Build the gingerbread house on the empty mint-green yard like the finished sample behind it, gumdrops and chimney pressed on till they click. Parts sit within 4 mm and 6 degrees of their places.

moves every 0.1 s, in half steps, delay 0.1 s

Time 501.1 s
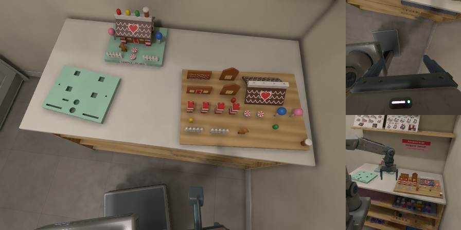C570 R512616219499600500599501515110e451534162

hold
B500500497
B500500488
B500500475
B501500462
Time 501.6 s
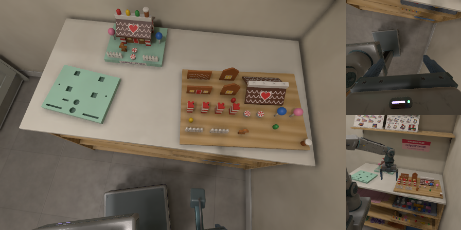C570 R513616218499600500599501513110e450534162

B501500452
R500500500 B501500443
B500500435
R501500497 B501500429
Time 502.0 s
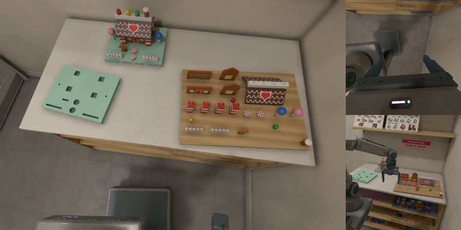C570 R519616207499600500600501498110e449534161

B501500424
B501500421
B501500419
B501500420
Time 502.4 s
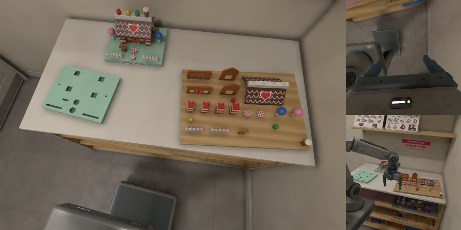C570 R525616190499600500597501476110e447534161

B501500424
B501500429
B501500435
B500500443
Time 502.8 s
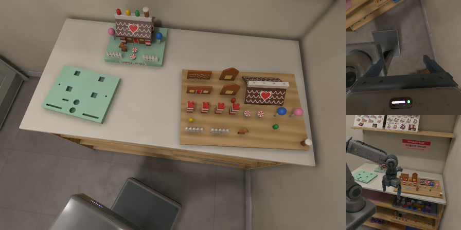C570 R527616172499600501589501455110e444534161

B500500453
B500500464
B501500476
R501500503 B501500488
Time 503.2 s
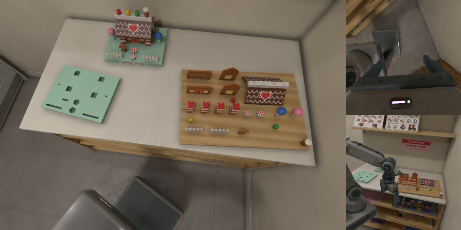C570 R526616161499600501583501444110e443534161

B503500502
B509500516
B519500532
R502500505 B529501547
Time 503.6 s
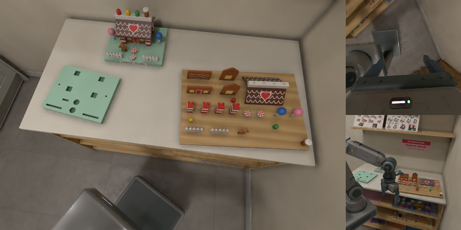C570 R528616164500600501583501445110e444534162

B537502559
B543503567
B546503570
B548503572
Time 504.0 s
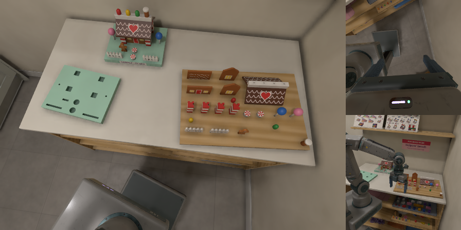C570 R537616194499600501592501460110e453534175

B547503571
B544503568
B538502559
B531502547
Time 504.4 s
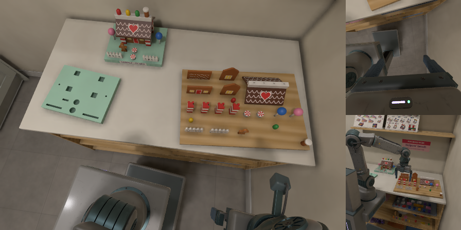C570 R540616230499600500598501480110e462534194

B523501534
B513501520
R500500497
R500500494
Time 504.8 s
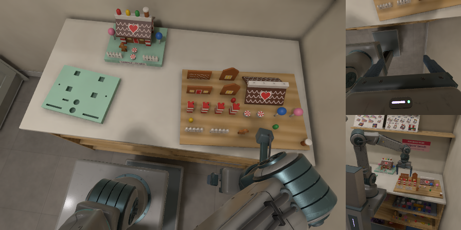C570 R539616246499600500599501489110e465534205

hold
hold
hold
hold
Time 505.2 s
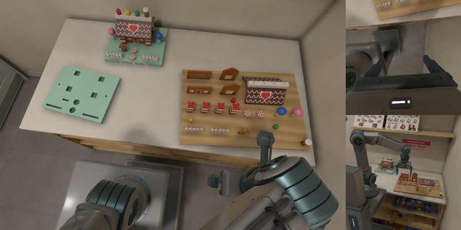C570 R539616244499600500599501489110e465534205

R512510514500498500500 B500500500
R525524529500496500500
R536538545500494500500
R544544554500492500500
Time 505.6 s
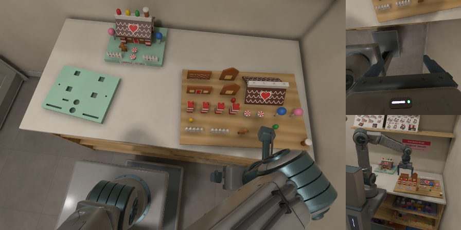C570 R542620248499600500600501491110e467533211

R548546559499492498500
R549548560497492497500e528514679
R551550559500492497460
R555556561502492499460
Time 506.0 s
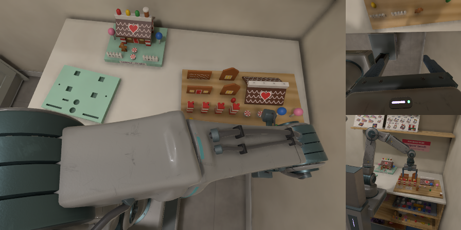C570 R552630261499600499600501497110e473532246

R559560568500492500460
R558562574500490500465
R558560574500490500500
R557560572502490499500e559558571
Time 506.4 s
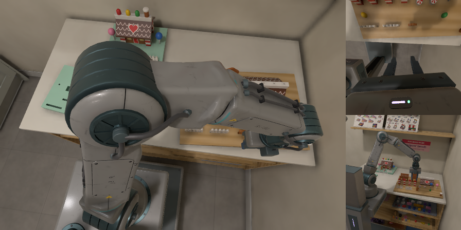C570 R565642276499600499600501504039e486542269

R558560574502490499500
R558560574502490499500
R557558572502492499500
R557558572502492499500
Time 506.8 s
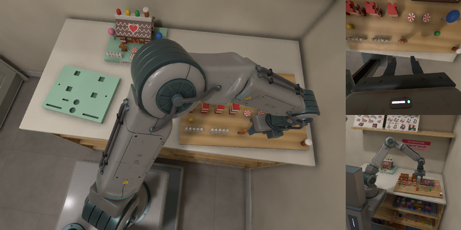C570 R578655291500600499599500511039e499555283

R558558574500490500500
R558560574500490500500e554580538
R557560572502490499500e550582533
R552558569502492499500
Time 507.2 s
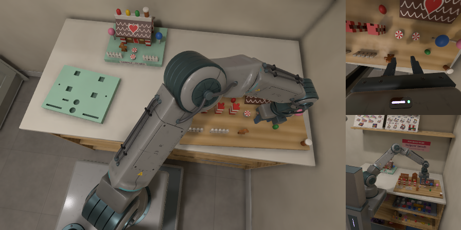C570 R590668306499600499598501517039e511571292

R547552560502492499500
R536544548502494499500
R525532532502496499500
R512520516
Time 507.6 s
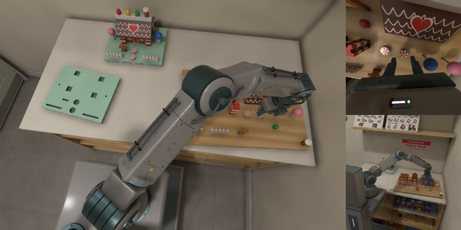C570 R599679318500600500597500523039e521587296

R505512503
R500506500
hold
hold
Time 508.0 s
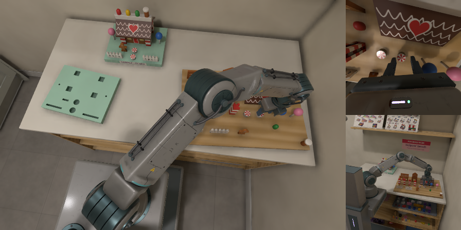C570 R600682319500600500597500523039e522591296

R500500500
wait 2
R495510497
R490520495
R493524498497500500500
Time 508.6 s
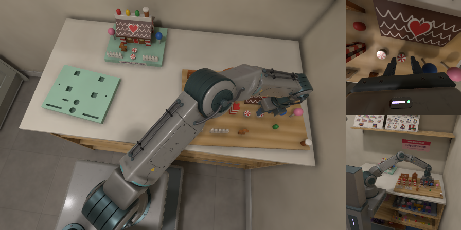C570 R600683319500600500597500523039e522591296

R499522498
R500514500500500500500
R500506500
hold
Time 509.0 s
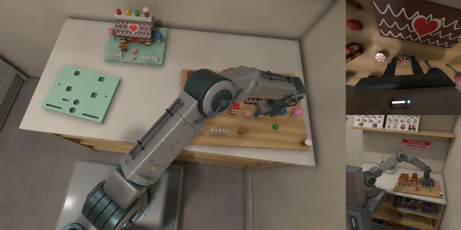C570 R599687319500600499597500523039e522593297

hold
R502500499500500500461
hold
hold
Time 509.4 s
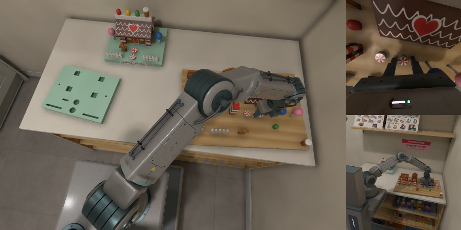C570 R599687319500600499597500523035e523593297

hold
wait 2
R500492500
R500482500
R500468500
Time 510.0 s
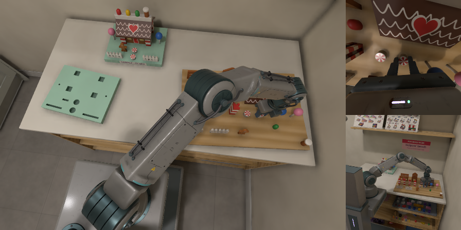C570 R599686319500600499597500523026e523592297

R498456501
R494440502e480470499
R487424500e473460499
R466414500500502500500
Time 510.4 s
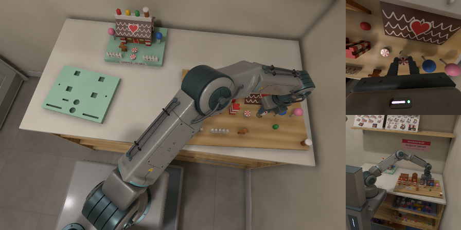C570 R599676319500600499597500523026e520587296

R444414503
R420430505498502501500
R405452506498502501500
R396474505500504500500
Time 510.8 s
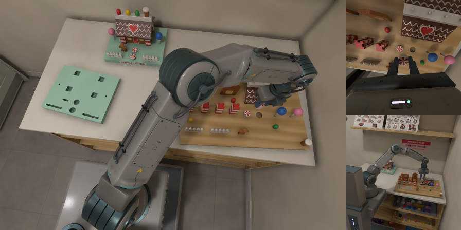C570 R585660320500600500598500522026e509573295

R392486506500504500500e414446498
R390498507498504501500e416456498
R390506507e423460493
R390510507500502500500e426462487
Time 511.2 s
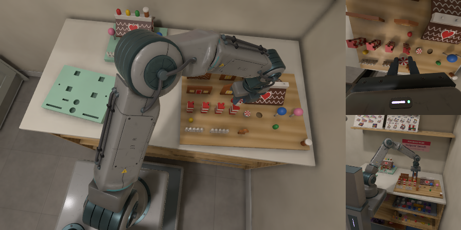C570 R562658321500600500598500519026e490560294

R390508507500504500500e428466483
R390508507500504500500e431470481
R390510507500504500500e434472478
R390510507e438474477
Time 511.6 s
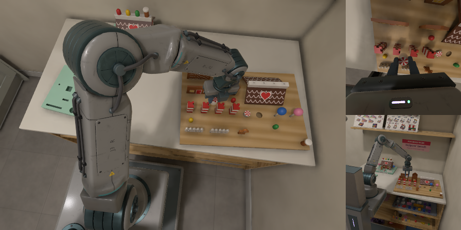C570 R538660322501600500599499517026e475553291

R390508507500504503500e439476476
R389508506e441480474
R389510506500502500500e442482473
R390510507500502500500e444484472
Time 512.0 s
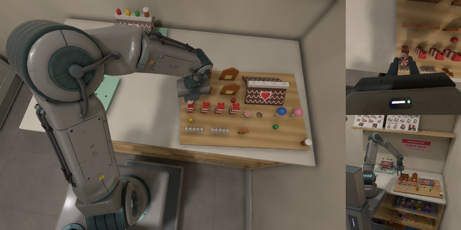C570 R514662324500600500599500514026e461548285

R390508507500504500500e445488473
R390510507501504502500e448490473
R390510507501504502500e448492473
R389510506
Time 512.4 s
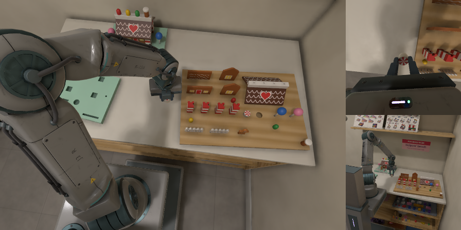C570 R491664325500600500599500512026e449545279

R390508507500502500500
R389508506500504500500
R387510507
R389510509501502502500e447508482
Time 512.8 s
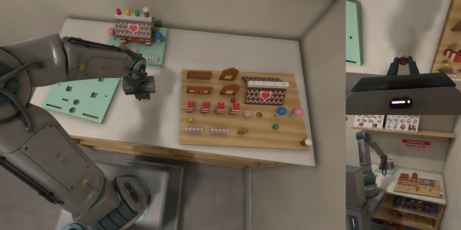C570 R467666326501600500600499509026e438544274

R390510507501504502500e446510483
R389510506e447512482
R389510506500502503500e450516482
R389510506500502503500
